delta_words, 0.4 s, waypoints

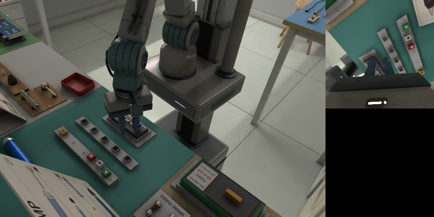R -55 540 505, -1 100 0, -92 0 -38, 24. Camera 610, 5 67 74, 100 -7 0

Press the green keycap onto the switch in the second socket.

R left 30 near 70 tipnear 1 cw 42
